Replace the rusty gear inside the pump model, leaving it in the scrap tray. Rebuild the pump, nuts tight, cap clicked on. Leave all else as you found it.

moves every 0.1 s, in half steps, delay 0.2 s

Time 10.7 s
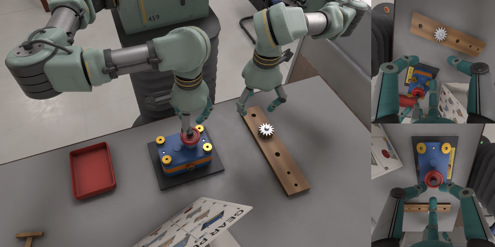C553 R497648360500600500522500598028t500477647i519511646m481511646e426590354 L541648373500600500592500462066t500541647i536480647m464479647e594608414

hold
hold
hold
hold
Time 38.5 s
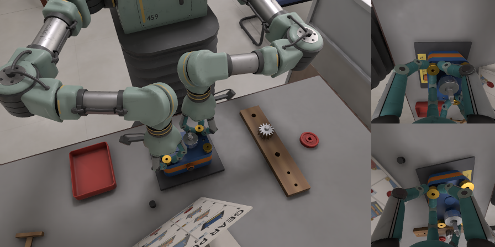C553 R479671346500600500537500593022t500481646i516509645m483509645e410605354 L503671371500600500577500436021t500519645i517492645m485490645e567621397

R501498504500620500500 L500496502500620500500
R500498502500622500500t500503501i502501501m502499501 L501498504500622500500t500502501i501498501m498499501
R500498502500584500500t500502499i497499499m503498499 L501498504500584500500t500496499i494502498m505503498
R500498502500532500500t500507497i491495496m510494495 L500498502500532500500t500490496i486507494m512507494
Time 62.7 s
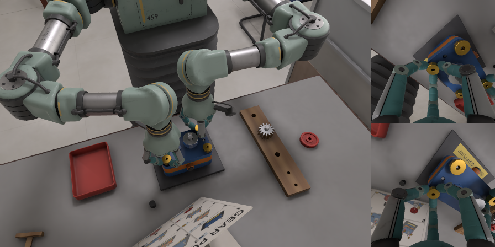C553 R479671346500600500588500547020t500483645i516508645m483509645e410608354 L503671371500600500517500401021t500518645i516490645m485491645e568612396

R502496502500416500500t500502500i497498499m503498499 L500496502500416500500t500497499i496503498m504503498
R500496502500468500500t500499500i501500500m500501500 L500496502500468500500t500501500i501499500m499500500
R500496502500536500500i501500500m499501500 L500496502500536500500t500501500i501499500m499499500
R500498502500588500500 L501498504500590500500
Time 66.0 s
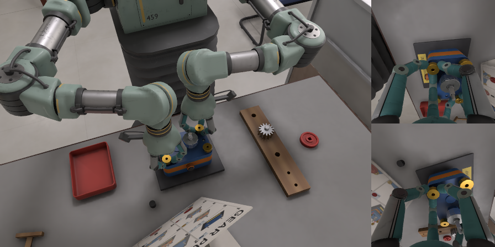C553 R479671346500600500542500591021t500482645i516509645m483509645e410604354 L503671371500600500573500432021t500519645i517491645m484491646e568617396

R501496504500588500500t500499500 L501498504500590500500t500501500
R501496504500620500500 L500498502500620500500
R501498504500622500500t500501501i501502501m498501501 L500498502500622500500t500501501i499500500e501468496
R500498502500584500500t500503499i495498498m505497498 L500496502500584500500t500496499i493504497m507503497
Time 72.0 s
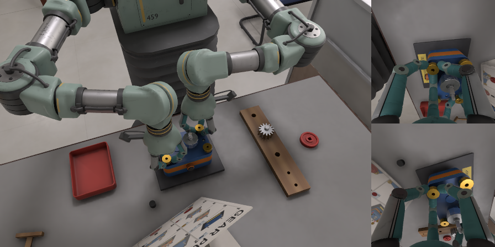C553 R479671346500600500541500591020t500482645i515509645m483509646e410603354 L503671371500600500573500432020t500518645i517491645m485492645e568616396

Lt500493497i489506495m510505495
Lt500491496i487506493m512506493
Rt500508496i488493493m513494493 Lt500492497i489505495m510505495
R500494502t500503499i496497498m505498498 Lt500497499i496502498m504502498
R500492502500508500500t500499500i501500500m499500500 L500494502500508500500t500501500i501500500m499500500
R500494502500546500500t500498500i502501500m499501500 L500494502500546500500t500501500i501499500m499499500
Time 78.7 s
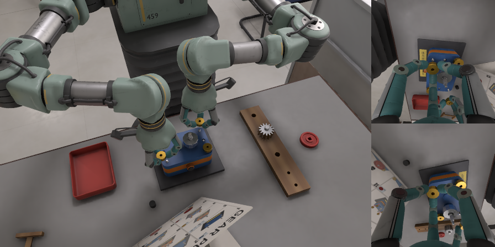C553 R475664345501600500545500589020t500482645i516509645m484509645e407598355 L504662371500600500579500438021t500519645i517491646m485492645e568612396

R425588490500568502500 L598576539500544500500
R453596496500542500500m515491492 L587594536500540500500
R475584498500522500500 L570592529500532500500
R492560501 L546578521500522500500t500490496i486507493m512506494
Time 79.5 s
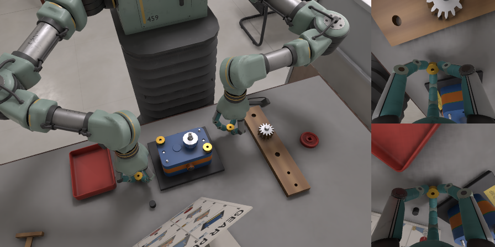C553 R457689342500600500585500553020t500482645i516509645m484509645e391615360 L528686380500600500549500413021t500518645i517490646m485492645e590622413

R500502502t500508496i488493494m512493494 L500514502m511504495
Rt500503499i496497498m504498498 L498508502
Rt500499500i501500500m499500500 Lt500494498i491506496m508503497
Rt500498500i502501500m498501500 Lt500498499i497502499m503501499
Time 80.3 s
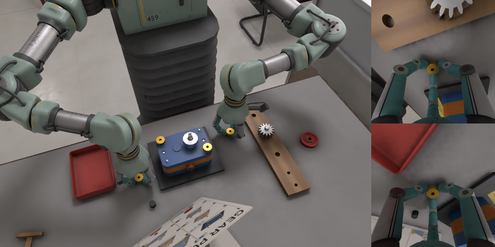C553 R457691342500600500585500553026t500479645i518510646m481511645e391616361 L528690380500600499549499413023t500520646i518489646m484491646e590626414

R508410511500490500500t500499501m499501501 L498456500t500501500i501499500m499499500
R520392525500468500500t500498501i502501501m498501501 L490424487500496500500t500501500i501500500m498499500
R536390545500444500500t500498501 L477402471500492500500t500501500m498499500
R551410563500424500500 L457388448500486500500t500502501m497498501
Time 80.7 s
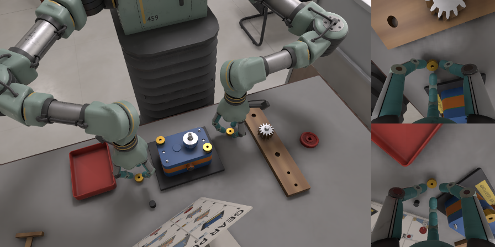C553 R458678343500600500583500556030t500477646i520511646m480512646e390611360 L528686380500600499549499413029t500523646i520488646m481490646e590624414

R558438570500412500500 L442388428500480500500i501500501
R556466568500414502500 L432400416500478500500
R548484559500424502500 L431420414500476500500
R538494546500442500500 L439454423500480500500
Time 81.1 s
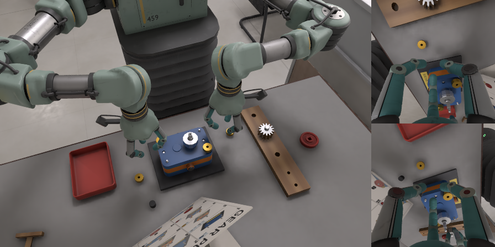C553 R467663354500600499547500588033t500476646i521512647m479512646e396599358 L520666370500600499557499418033t500525647i521488647m479488646e583612405

R528498534502458500500 L450484439500482500500
R516498522502476500500 L470512464
L488526486
L498522498
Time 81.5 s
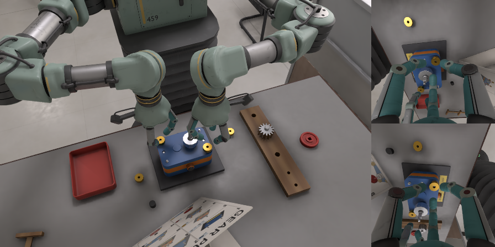C553 R474663361500600500512500599033t500476646i521512647m479512646e404596356 L509659356500600500567500426033t500525647i522488647m478488647e569605395

L500510502
hold
hold
hold
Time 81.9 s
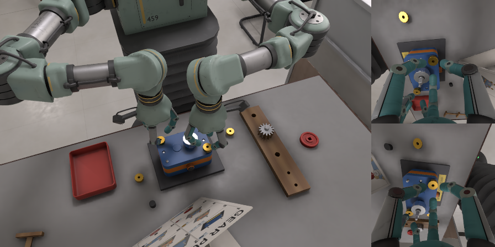C553 R474662362500600500510500599033t500476646i521512647m479512646e405596355 L508662355500600500568500426033t500525647i522488647m478488647e566607394

R500514502 L502512502
R503528504 L503528504
R503538504 L503538504
R502534502i499500500 L502534502t500499500i498501500m501500500
R500528502498500498500t500505498i493496497m506496497 L500526502t500495498i493504497m506503498
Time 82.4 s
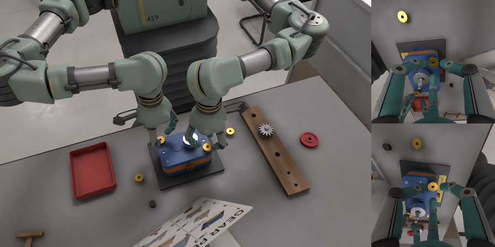C553 R474665362500600500510500599033t500476646i521512647m479512646e405598355 L508665355500600500568500426033t500525647i522488647m478488647e566609394

R500520502t500503500i497498500m502499500 L500520502t500497500i496502500m503502500
Rt500504501i496498501m503498501 L501510504500498500500t500496500i496502500m504502500
R500502502500492500500t500502501i502501501 L500504502500492500500t500497501i502499501m503502501
R500498502500454500500t500501500i499500500m501500500 L500498502500454500500t500498499i496502498m504502498
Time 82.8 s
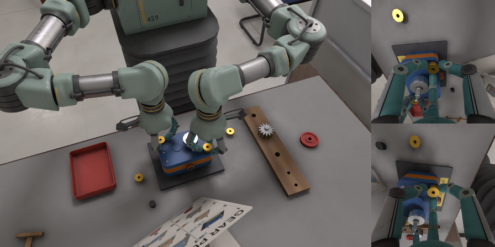C553 R474671362500600500510500599026t500479645i518510646m482510645e405602355 L508671355500600500568500426026t500521646i517490646m482489646e566613395

R500498502500410500500t500508496i488493494m510494495 L500498502500410500500t500490495i485509492m514508492
R500498502500380500500t500516492i478487487m520489488 L501498504500380500500t500483490i476514485m522514485
R503498504500378500500t500514493i480488488 L503498504500378500500t500489495i485508492m514510492
R503496504500416500500t500504499i495497498m506498498 L503496504500416500500t500497499i496502498m504503498
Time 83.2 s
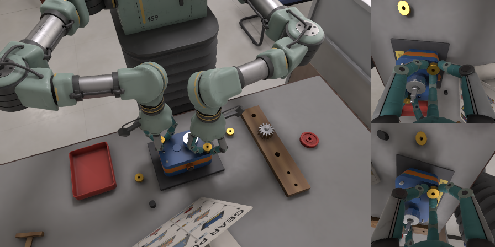C553 R474672362501600500485500599023t500481646i517510646m483509646e405600355 L508671355500600500584500446022t500519646i516491646m484490646e566615395

R503496504498468500500t500497501i503502501m498502501 L503496504500468500500t500502501i502499501m498499501
R503496504500536500500t500496501i505502501m497503501 L503496504498536500500t500503501i503498501m497498501
R501498504500588500500i504502500 L501498504498590500500
R500498502500620500500i502501500 L500498502500620500500t500502500i502499500e504474497
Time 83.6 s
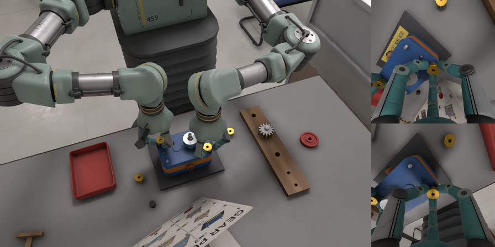C553 R474672362501600500435500576022t500481646i516510646m483509646e406597355 L508671355500600500600500499023t500519646i516491646m484489646e565619395

R500498502500622500500t500503500i496498500m503498500 L500498502500622500500t500497500i498502500m503503500
R500498502500584500500t500508497i489494496m510494496 L500498500500584500500t500495498i494504497m506505497
R500498502500532500500t500516492i479488488m520488488 L500498502500532500500t500487495i484510492m515510492
R501498504500464500500t500522488i473484481m526485482 L501498504500464500500t500481490i476514484m525514484
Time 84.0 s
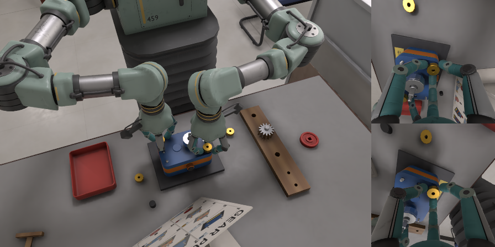C553 R475671362501600500492500600028t500479646i520511647m481511646e405601355 L508671355500600500580500440026t500521646i518489646m482489646e566615395

R501496504500412500500t500518491i477487485m522487486 L503496504500410500500t500480489i474516482m527514482
R503496504498380500500t500513494i483491490m517491490 L503496504500380500500i474515482
R503496504498378500500t500510496i487493493m513493493 L501496504500378500500t500485492i480512487m520510488
R503496504500416500500t500503499i495497498m505497498 L501496504500416500500t500495498i493504497m507504497
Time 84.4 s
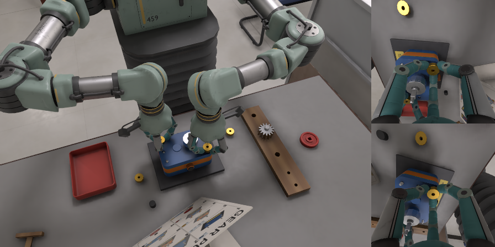C553 R474672362501600500485500599019t500482645i516508645m485508645e405601355 L508672355500600500584500446019t500518645i515491645m484492645e566615395

R501496504500468500500t500499500i501500500m499500500e508486501 L501496504500468500500t500501500i501500500m499500500
R500496502500536500500m499501500 L501496504500536500500t500502500i502499500m498499500
R500498502500588500500t500499499 L501496504498588500500
R500496502500620500500 L502496502498620500500
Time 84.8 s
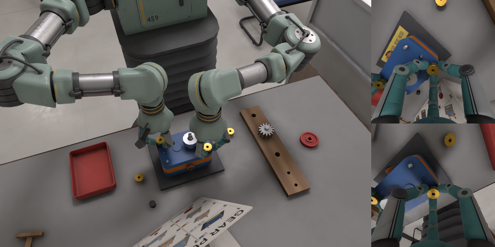C553 R474672362501600500435500576022t500481646i517510646m484509645e406597355 L508672355500600500600500499022t500519646i516491646m483491646e565619395

R500498502500622500500t500501500i497500499m501499500 L502496502500622500500t500498501i502499501m499498501
R500498502500584500500t500508498i488495495m511493495 L500498502500584500500t500498499i496502498m505502498
R500498502500532500500t500516493i479489488m520488488 L500498502500532500500t500489495i485509492m516508492
R501498504500464500500t500518491i477488486m522487486 L499498504500464500500t500481490i475514484m526514484e494522501
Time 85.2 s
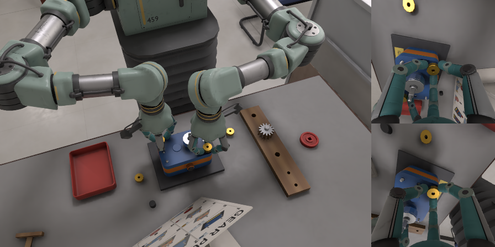C553 R475671362501600500493501600024t500480645i518509646m483510646e405601355 L508671355500600499580500440025t500520646i518490646m481490646e566614395

R501498504500412500500t500514494i482490490m517490490 L501496504500412500500t500486493i482510490m519510489
R501496504500380500500t500513494 L501496504500380500500t500488494i483509491m517508491
R501496504498378500500m518493490 L501496504500378500500t500486493i480510489m519509489
R501496504498416500500t500515492i481487488m521492488 L501496504500414500500t500484491i478512486m522511486
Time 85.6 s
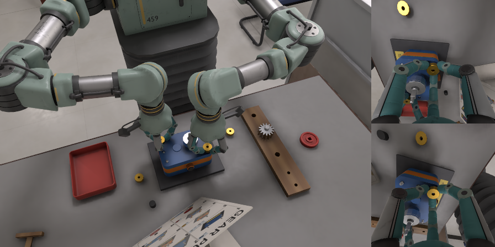C553 R474672362501600500485500599020t500482645i515510645m484507645e405600355 L508672355500600500584500446020t500518645i516492645m484492645e566616395

R500496502500460500500t500518491i479485486m524490486 Lt500481490i475513484m524513484
Rt500516491i480486487m522491487 Lt500482490
R500496502500498500500t500513493i484488490m518494490 Lt500484492i478512486m521511487
Lt500489495i483510491m517508491
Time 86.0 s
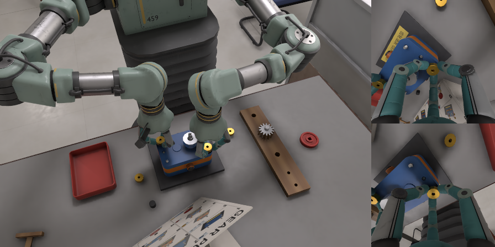C553 R474672362501600500434501575019t500482645i515509645m484507645e406596355 L508672355500600500600500501019t500517645i516491645m484492645e565620395

Rt500510495i488490493m514495493 Lt500491496i487507493m513506493
Rt500504499i496497498m505498498 Lt500497499i495503498m505502498
R500498502500508500500t500499500i500501500m499500500 L500496502500508500500t500500499i500499500m499500500
R501498504500548500500t500499500i501501500m499500500 L500496502500546500500t500501500i501499500
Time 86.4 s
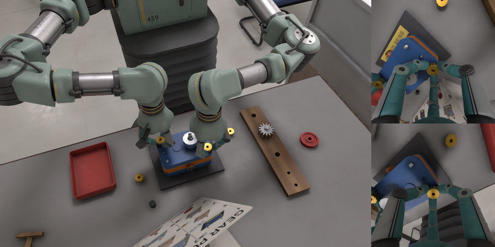C553 R474672362501600500433500574020t500482645i516509645m484508645e406596355 L508671355500600500600500501020t500518645i516491645m484492645e565620395

R501498504500590500500 L500498502498590500500
R501498504500620500500 L500498502498620500500
R500498502500620500500t500498501i501501501m499502501 L501498504500620500500t500501501i500501501m502497501
R500498502500584500500t500503499i494496498m506497498 L502496502500582500500t500496499i494504498m507501498
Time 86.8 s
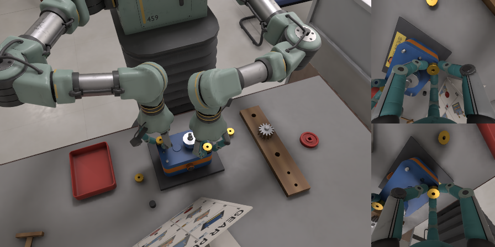C553 R475672362501600500455500589024t500480645i518510646m483509645e406598355 L508671355500600500597500475024t500520645i517489645m481493645e565618395

R500498502500532500500t500510496i487492494m513493494 L502496502500532500500t500490496i488507494m513506494
R500498502500464500500t500514493i482490490m517490490 L500498502500464500500t500489495i486508492m515508492
R500496502500412500500t500513494i484491491m516491491 L501496504500412500500t500493497i490507495m512505494
R500496502498380500500 L501496504500380500500t500494497e492540503
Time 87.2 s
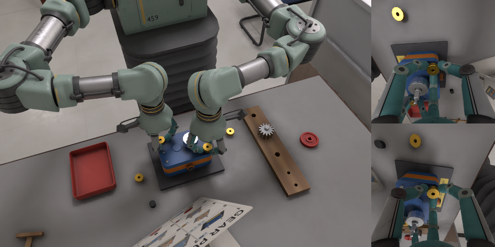C553 R474672362501600500509500600022t500480645i517509645m484509645e405603355 L508671355500600500569500428021t500519645i516490645m483492646e566613395

R500496502498378500500t500508497i489492494m513495494 L501496504500378500500t500495498i492505496m508504496
R500496502498416500500t500503499i496497498m505498498 L501496504500416500500t500498499i497501499m503502499
R500496502500468500500t500499500i501500500m499500500 L501496504500468500500t500501500i500499500m499500500
R500496502500536500500t500499500 L501496504500536500500i501499500m499500500
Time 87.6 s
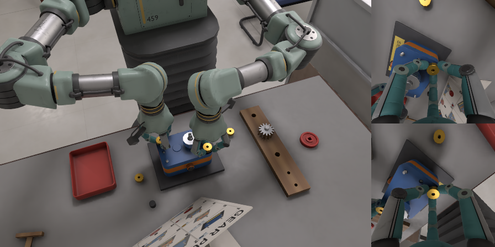C553 R474672362501600500447501585020t500482645i515510645m484507645e406598355 L508671355500600500599500483021t500519645i516491645m484491645e565619395

R500496502500588500500 L501498504500588500500
R501498504500620500500 L500498502498620500500
R501498504500622500500i499499500m502501500e500528500 L500498502500622500500t500498501i502499501m500498501
R503498504500584500500t500505498i492495496m509497496 L502496502500584500500t500497499i495503498m506502498
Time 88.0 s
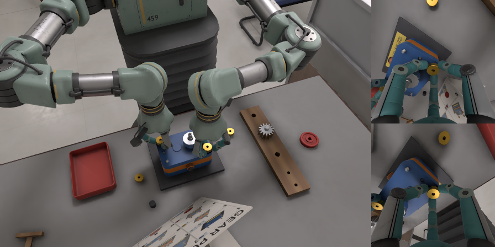C553 R474671362501600500454501589024t500480645i517511646m482508645e406598355 L508671355500600500597500475025t500520645i517490646m481491646e565618395

R500498502500532500500t500511495i485491492m516492492 L500496502500532500500t500491496i488507494m513506494
R500498502500464500500i486492493m514491493 L500498502500464502500t500487494i483510491m519510490
R500496502500412500500t500510496i486493493 L501496504500410500500t500493496i490506495m512506494
R500496502500380500500t500510496i486492493m514492493 L501496504500380500500t500493497
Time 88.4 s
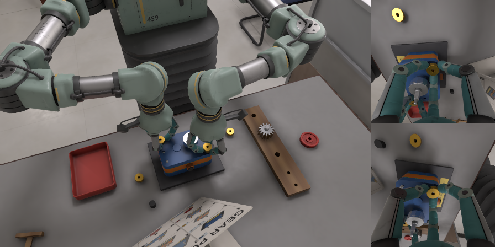C553 R475672362501600500508500600021t500481645i517509645m485509645e405602355 L508671355500600500569500428022t500519645i516490645m483491646e566613395

R500496502500378500500t500508497i489493495m511494495 L501496504500378500500t500495498i492504497m508504497
R500496502498416500500t500502499i496497498m504498498 L501496504498416500500t500498499i497501499m503501499
R500496502498468500500t500499500i501500500m500501500 L501496504500468500500t500501500i500499500m499500500
R500498502500536500500 L500498502500536500500i501499500m499500500e498496498
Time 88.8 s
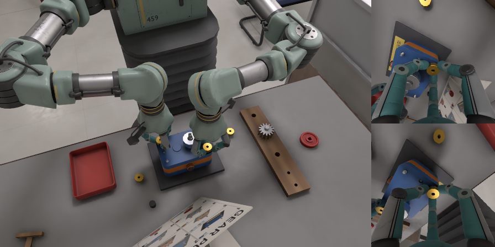C553 R474672362501600500448500585020t500482645i515510645m484507645e406597355 L508671355500600500599500483021t500519645i516491645m484492646e566618395

R500498502500588500500 L500498502500588500500
R500498502500620500500 L500498502498620500500
R501498504500622500500t500499501m501500500 L500496502500622500500t500498501i502499501m500498500
R501498504500584500500t500505498i491496496m508496496 L502496502500584500500t500497499i495503498m507502497
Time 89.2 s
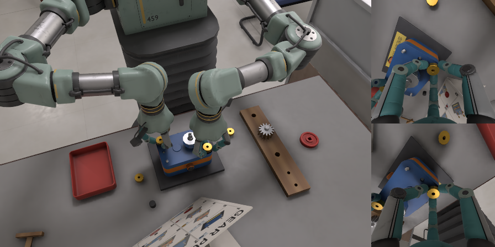C553 R474672362501600500454500589024t500480645i517510646m483509646e406598355 L508671355500600500597500476025t500520646i518490645m481491646e566618395

R502498502500532500500t500511495i485491492m515491492 L500496502500532500500t500491497i488507495m513506494
R500496502500464500500i486492493 L501498504500464500500t500487493i482510490m519510490
R500496502500412500500 L501498504500410500500t500492496i490506495m512506494
R500496502498380500500t500511496i486491493m515491492 L501498504500380500500m511506495e492542503
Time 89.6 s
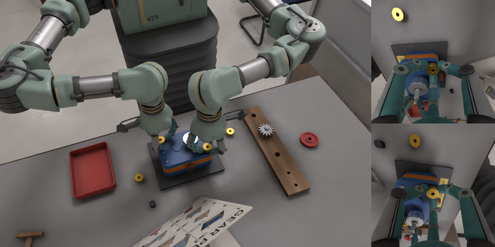C553 R474672362501600500508500600021t500481645i516509645m484510645e405603355 L508671355500600500569500428022t500519646i516491645m483491645e566613395

R502496502498378500500t500508497i490492495m512493494 L501496504500378500500t500495498i492503497m508505497
R502496502500416500500t500503499i497497498m504498498 L501496504500416500500t500498499i497501499m503502499
R502496502500468500500t500499500i501500500m499500500 L500498502500468500500t500501500i500499500m499500500
R502496502500536500500 L500498502500536500500t500501500i501499500m499499500
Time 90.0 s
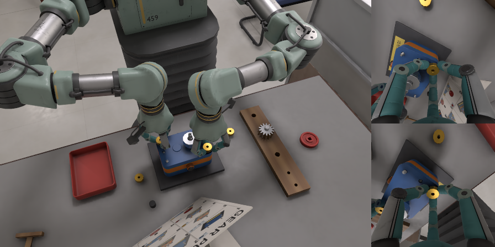C553 R474672362501600500448500585020t500481645i515510645m485509645e406598355 L508671355500600500599500483021t500519645i517492645m484491645e565618395

R500496502500588500500e502518500 L500498502498588500500
R500498502500620500500 L500496502498620500500
R500498502500622500500t500498501i501500501m499501501 L501498504500622500500t500498501i502498501m499499501
R501498504500584500500t500504499i494496498m506497498 L502496502500584500500t500497499i495502498m506503498
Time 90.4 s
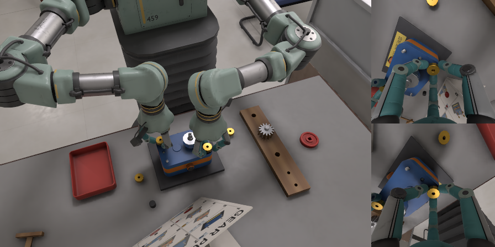C553 R475671362501600500454500589024t500480645i517511645m483510646e406598355 L508671355500600500597500476025t500520646i518491645m482490646e565618395

R501498504500532500500t500510496i486492493m513492493 L502498502500532500500t500491496i488507494m513507494
R500498502500464500500t500513494i482490490m517490490 L500498502500464500500t500489494i485508492m516509491
R500498502500412500500t500507497i489494495m510493495 L501496504500412500500t500492496i490506495m511507494
R502496502498380500500t500507497i491494495m510494495 L501496504500380500500t500493497
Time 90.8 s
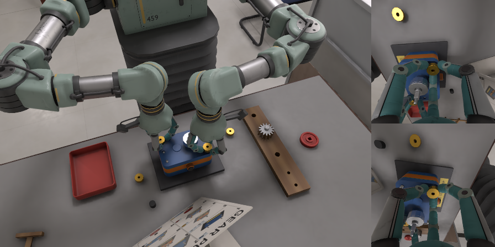C553 R474671362501600500509500600021t500481645i517509646m484510645e405602355 L508671355500600500569500428022t500519646i516491645m483491646e566613395

R502496502498378500500t500505498i493495497m508496497 L501496504500378500500t500495498i492503497m508506496e492540503
R502496502500416500500t500502499i497498499m503499499 L500496502500416500500t500498499i497501499m503502499
R502496502500468500500t500499500i500500499m499500500 L500496502500468500500t500501500i500499500m499500500
R500498502500536500500i500500499 L500496502500536500500i501499500m499499500
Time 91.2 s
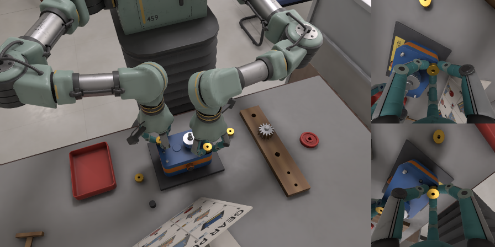C553 R474672362500600500448500585021t500481645i516510645m484509645e406597355 L508671355500600500599500483021t500519645i517492645m484490645e566618395

R500498502500588500500t500499500 L500496502498588500500
R500498502500620500500 L500498502498620500500
R500498502500622500500t500498501i503501501m498501501 L501498504500622500500t500500501i500499501m501501500
R501498504500584500500t500503499i496497498m505497498 L502498502500584500500t500496498i494502498m507505497
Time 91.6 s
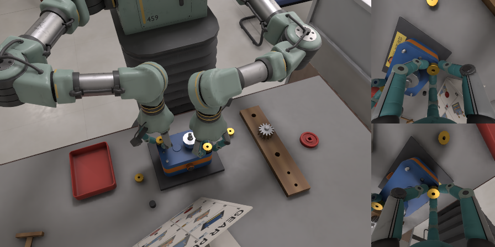C553 R474671362500600500454500589024t500480645i517511645m483510646e406598355 L508671355500600500597500475025t500520646i518491645m483489646e566617395

R501498504500532500500t500509496i488493494m512493494 L502496502500532500500t500490496i487506495m513508494
R501496504500464500500t500513494i482490491m518490490e506484499 L501498504500464500500t500487494i483509491m517510491e500500500
R500496502498410500500t500507497i490494495m511494494 L500496502500410500500t500493497i490506495m511506494e494528501
R502496502498380500500i491494496m510494495 L500496502500380500500
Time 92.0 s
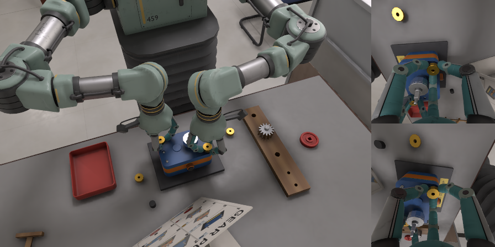C553 R474672362501600500509500600022t500481645i517510645m484509645e405603355 L508671355500600500569500428022t500519645i517491645m484491645e566613395

R502496502500378500500t500505498i493495497m508496496 L500496502500378500500t500495498i492503497m508505496
R502496502500416500500t500502499i497498499m503498499 L500496502500416500500t500498499i497501499m503502499
R500496502500468500500t500499500i500500499m499500500 L500496502500468500500t500501500i500499500m499500500
R500496502500536500500 L501498504498536500500i501499500m498499500
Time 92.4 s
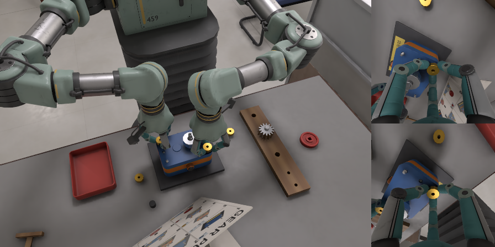C553 R474672362500600500448500585021t500481645i516510645m485509645e406597355 L508671355500600500599500483021t500518645i517492645m485490645e565618395

R500496502500588500500 L501498504498588500500
R500498502500620500500 L502498502500620500500
R500498502500622500500t500501502i504502502m498501501 L500496502500622500500t500502501i498500501m498500501
R501498504500584500500t500500501i499500500m502499499 L500496502500584500500t500497499i495501498m505503498
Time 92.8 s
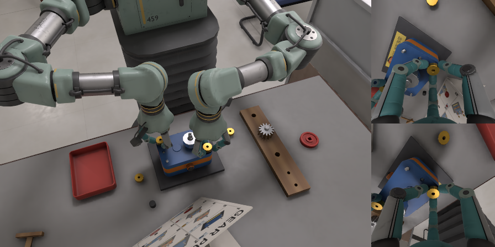C553 R474671362500600500454500589024t500480645i517510645m483510646e406597355 L508671355500600499597500476025t500520646i518491646m483489646e566617395

R501498504500532500500t500506498i492495497m509495496 L501496504500532500500t500491496i487506494m512508494
R501498504498464500500t500513494i483490492m518490491 L502498502500464500500t500486494i482510490m518510490e496518501
R500498502498412500500t500509496i489493495m512493495 L502498502500412500500t500492497i489507495m510506495
R500496502500380500500 L500496502500380500500
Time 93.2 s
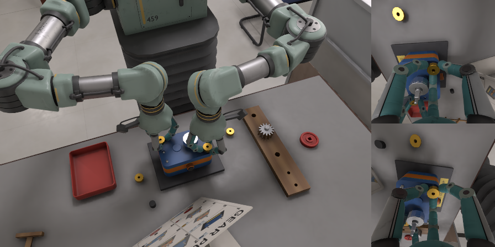C553 R474671362501600500508500600023t500480646i517510645m484509645e405602355 L508671355500600500569500428022t500519645i516490645m484491645e566612395

R500496502500378500500 L500496502500378500500
R502498502500416500500t500510495i489492494m513493493 L500498502500414500500t500492496i487507493m511508494
R502498502500460500500t500511495i487491493m515492492 Lt500490495i485508492m513509493
R502498502500490500500t500509495i489492494m513492493 Lt500493497i489506494m509507495
